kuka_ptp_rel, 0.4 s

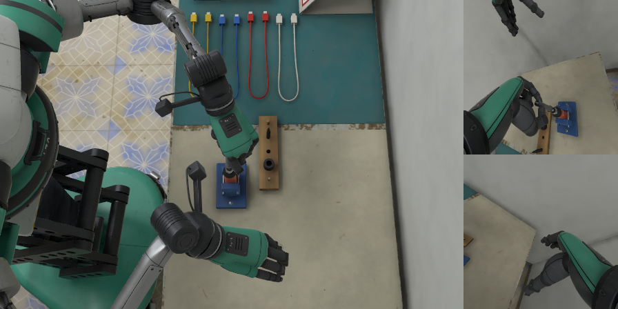R joints 90 50 -58 108 -117 94 -131, 541 -181 276, 0 0 -100, 100 0 0, 96, tips 15 -12 123, 21 106 124, 4 106 125, -13 107 122, -28 104 102. L joints 67 38 -49 111 70 -78 6, 485 34 172, 0 -4 -100, -58 82 -3, 2, tips 18 -34 106, 19 -56 108, 6 -45 64, -10 -42 57, -21 -41 52. Torso joints 239. Camera 578 -421 1347, -7 37 -93, 99 10 -4

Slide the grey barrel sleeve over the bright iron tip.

L: PTP_REL {A1 -1.57, A2 0.43, A3 -0.56, A4 0.27, A5 -1.09, A6 1.40, A7 -0.38}
L: GRIP(0.0)
